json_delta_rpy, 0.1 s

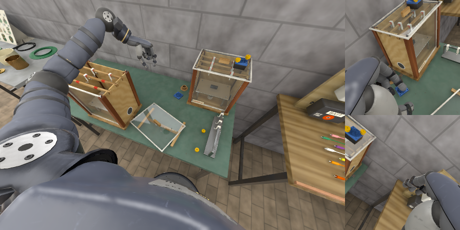R 497 -355 1274, 0 0 -100, 100 0 0, 96, tips 15 -12 123, 21 106 124, 4 106 125, -13 107 122, -28 104 102. L 561 313 1082, -22 -32 -92, -80 61 -2, 11, tips 15 -28 124, 15 -65 125, 7 -43 74, -10 -40 66, -21 -39 59. Base. Head 21 56. Camera 117 25 1417, 52 20 -83, 36 -93 0

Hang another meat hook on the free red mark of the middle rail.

{"left": {"position": {"x": 3.7, "y": -36.5, "z": 1.9}, "rotation": {"roll": 0.8, "pitch": -1.7, "yaw": -5.1}}}
